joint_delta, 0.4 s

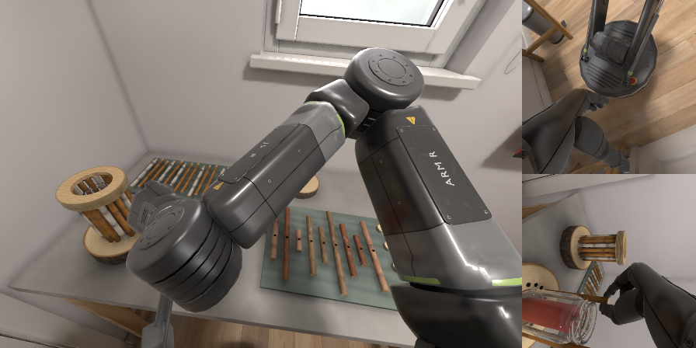R joints 126 17 -98 134 51 -88 53, 420 3 969, 62 -36 -70, 56 83 7, 1, tips 16 35 125, 16 58 126, 7 45 63, -10 43 56, -22 41 51. L joints 12 62 -43 138 51 -85 -54, 220 263 639, 16 45 -88, 38 79 48, 96, tips 15 12 123, 21 -106 124, 4 -106 125, -13 -107 122, -28 -104 102. Torso joints 181. Base. Head -24 32. Camera 158 -35 1271, 67 -35 -65, -40 -91 7

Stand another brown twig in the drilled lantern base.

R500500500500500500500504t500497500i500503500m500500501r500499500l500500500 B500500500
